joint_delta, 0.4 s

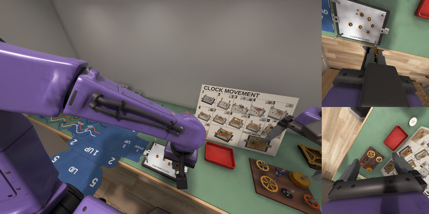R joints 155 60 60 115 82 130 -132, 370 -246 274, 0 0 -100, 69 72 0, 94. L joints 168 8 49 127 -2 -61 75, 303 26 126, 0 0 -100, 0 -100 0, 11. Torso joints 672. Base. Head 20 40. Camera 130 29 548, 72 26 -65, 34 -94 0

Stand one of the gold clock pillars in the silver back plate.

R500500500500500500500500 L449502508514425540539489 B500500500
